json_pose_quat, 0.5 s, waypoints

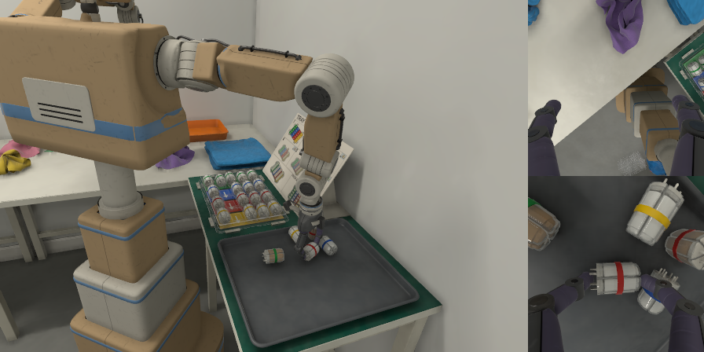R 105 -571 37, 15 -6 -99, 92 -35 16, 53, tips 0 -34 146, 0 35 147. L 413 229 373, 0 0 -100, 0 -100 0, 126, tips 0 75 146, 0 -74 147. Base. Camera -632 -662 634, 85 28 -45, 34 -94 5
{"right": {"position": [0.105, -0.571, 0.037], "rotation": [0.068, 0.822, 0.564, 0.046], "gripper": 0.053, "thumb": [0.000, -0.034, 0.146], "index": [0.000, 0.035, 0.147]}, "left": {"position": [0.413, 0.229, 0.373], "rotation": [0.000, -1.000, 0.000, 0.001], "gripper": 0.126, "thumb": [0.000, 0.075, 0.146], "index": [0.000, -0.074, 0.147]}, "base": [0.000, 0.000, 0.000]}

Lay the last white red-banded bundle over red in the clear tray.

{"right": {"position": [0.104, -0.571, 0.037], "gripper": 0.033, "thumb": [0.000, -0.023, 0.144], "index": [0.000, 0.019, 0.144]}, "left": {"position": [0.413, 0.228, 0.373], "rotation": [-0.001, -1.000, 0.000, 0.001]}}
